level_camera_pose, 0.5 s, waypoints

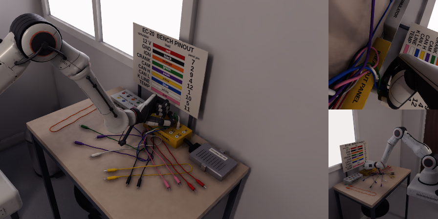R 89 704 951, 96 29 7, -8 0 100, 0, tips 22 54 155, 26 78 158, 9 64 88, -14 61 79, -32 60 72. Base. Camera 778, 4 57 82, 100 -6 0
R522676488596529507492500600000t500500500i500500500m500500500r500500500l500500500 B500500500

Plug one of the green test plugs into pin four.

R522678487595529507492500600000t506527485i506474482l501500500
